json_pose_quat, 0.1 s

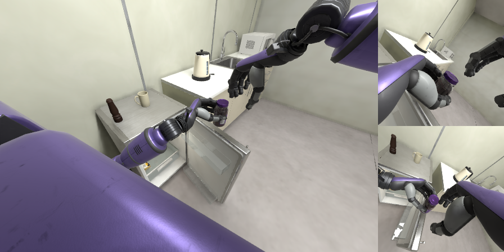R 725 75 1200, 1 0 -100, 64 77 1, 89, tips 26 24 218, 37 140 220, 7 140 219, -22 141 213, -48 145 191. L 755 169 1077, 59 -77 -25, -81 -58 -12, 71, tips 27 -30 218, 37 -128 219, 7 -127 219, -22 -122 213, -48 -126 191. Camera 124 40 1509, 66 36 -66, 47 -88 -1
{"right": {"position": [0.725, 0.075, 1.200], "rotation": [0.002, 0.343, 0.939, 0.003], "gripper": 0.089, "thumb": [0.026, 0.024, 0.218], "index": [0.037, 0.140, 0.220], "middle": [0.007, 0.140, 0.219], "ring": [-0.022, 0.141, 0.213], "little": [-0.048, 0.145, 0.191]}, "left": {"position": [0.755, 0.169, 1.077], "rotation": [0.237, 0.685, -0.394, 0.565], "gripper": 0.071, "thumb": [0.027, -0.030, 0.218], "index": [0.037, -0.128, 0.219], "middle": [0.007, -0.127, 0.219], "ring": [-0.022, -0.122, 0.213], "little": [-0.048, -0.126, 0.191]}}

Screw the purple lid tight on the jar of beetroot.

{"right": {"position": [0.725, 0.076, 1.203], "rotation": [0.002, 0.322, 0.947, 0.003], "gripper": 0.090, "thumb": [0.027, 0.024, 0.218]}, "left": {"position": [0.739, 0.123, 1.082], "rotation": [0.276, 0.656, -0.441, 0.547], "gripper": 0.056, "thumb": [0.032, -0.068, 0.209], "index": [0.036, -0.108, 0.215], "middle": [0.008, -0.115, 0.216], "ring": [-0.021, -0.118, 0.212], "little": [-0.048, -0.125, 0.191]}}
